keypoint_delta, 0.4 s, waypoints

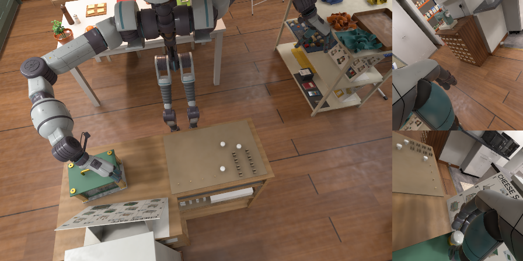R -449 1026 378, -1 100 0, 90 1 -43, 34, tips 21 31 153, 34 84 154, 9 85 154. L 573 801 979, 1 100 0, -96 1 27, 119, tips 22 14 152, 30 -130 154, 6 -130 154. Base. Camera 1210, -3 86 52, 100 4 0

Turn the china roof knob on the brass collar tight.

R500500500509500496491500504t500505500i500495500m500493500 L500500500499501499499501499
